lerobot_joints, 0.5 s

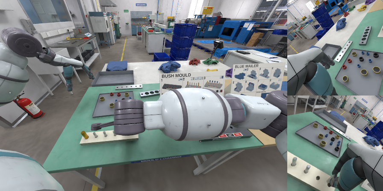R joints 113 9 -92 131 46 -92 90, 440 219 947, 0 1 -100, 86 50 0, 0, tips 21 44 153, 24 71 155, 9 54 85. L joints 6 65 54 124 76 -91 13, 497 569 1081, 0 0 -100, -100 0 0, 119, tips 21 14 152, 30 -130 154, 6 -130 154. Torso joints 412. Base. Head 26 39. Camera 222 38 1374, 70 33 -64, 43 -90 0
{"right_j1.pos": 112.9, "right_j2.pos": 9.4, "right_j3.pos": -92.0, "right_j4.pos": 131.0, "right_j5.pos": 46.1, "right_j6.pos": -92.1, "right_j7.pos": 90.2, "right_grip.pos": 0, "right_thumb_x.pos": 21.2, "right_thumb_y.pos": 43.7, "right_thumb_z.pos": 153.1, "right_index_x.pos": 24.3, "right_index_y.pos": 70.6, "right_index_z.pos": 154.9, "right_middle_x.pos": 9.0, "right_middle_y.pos": 53.9, "right_middle_z.pos": 85.3, "left_j1.pos": 6.5, "left_j2.pos": 65.1, "left_j3.pos": 54.3, "left_j4.pos": 124.4, "left_j5.pos": 75.6, "left_j6.pos": -90.5, "left_j7.pos": 13.4, "left_grip.pos": 100, "left_thumb_x.pos": 21.4, "left_thumb_y.pos": 13.6, "left_thumb_z.pos": 151.9, "left_index_x.pos": 29.9, "left_index_y.pos": -129.6, "left_index_z.pos": 153.6, "left_middle_x.pos": 5.8, "left_middle_y.pos": -130.1, "left_middle_z.pos": 154.5, "t1.pos": 411.9, "forward.pos": 0.0, "left.pos": 0.0, "turn_left.pos": 0.0, "pan.pos": 25.6, "tilt.pos": 39.5}

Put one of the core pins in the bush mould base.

{"right_j1.pos": 114.0, "right_j2.pos": 26.9, "right_j3.pos": -90.7, "right_j4.pos": 135.5, "right_j5.pos": 48.2, "right_j6.pos": -83.7, "right_j7.pos": 80.1, "right_grip.pos": 0, "right_thumb_x.pos": 22.3, "right_thumb_y.pos": 55.0, "right_thumb_z.pos": 150.0, "right_index_x.pos": 26.2, "right_index_y.pos": 58.7, "right_index_z.pos": 151.0, "right_middle_x.pos": 9.0, "right_middle_y.pos": 54.0, "right_middle_z.pos": 80.2, "left_j1.pos": 6.4, "left_j2.pos": 65.1, "left_j3.pos": 54.3, "left_j4.pos": 124.5, "left_j5.pos": 75.5, "left_j6.pos": -90.6, "left_j7.pos": 13.4, "left_grip.pos": 100, "left_thumb_x.pos": 21.4, "left_thumb_y.pos": 13.6, "left_thumb_z.pos": 151.9, "left_index_x.pos": 29.9, "left_index_y.pos": -129.6, "left_index_z.pos": 153.6, "left_middle_x.pos": 5.8, "left_middle_y.pos": -130.1, "left_middle_z.pos": 154.5, "t1.pos": 412.2, "forward.pos": 0.0, "left.pos": -0.1, "turn_left.pos": 0.0, "pan.pos": 25.6, "tilt.pos": 39.5}
